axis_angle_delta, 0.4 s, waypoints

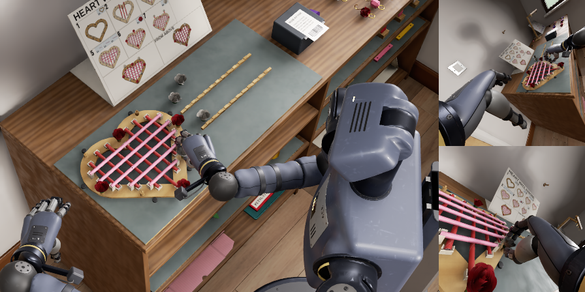R 450 -311 51, 31 -46 -83, 47 -69 56, 25, tips 15 27 124, 24 68 125, 6 67 125, -10 43 56, -22 42 51. L 660 71 247, -2 -40 -91, -5 91 -40, 96, tips 15 12 123, 21 -106 124, 4 -106 125, -13 -107 122, -28 -104 102. Camera 296 711 1621, 3 -56 -83, -99 -14 5

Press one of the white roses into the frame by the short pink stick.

right position: 0.0 0.0 -0.1; rotation: 0.80 0.06 0.59 0.4; gripper: 3.0; thumb: 0.0 -0.3 0.0; index: 0.0 0.2 0.0; middle: 0.0 0.2 0.0; ring: 0.0 -0.1 0.3; little: 0.1 -0.2 0.2
left position: 0.0 -0.1 0.0; rotation: 0.18 -0.15 0.97 0.2
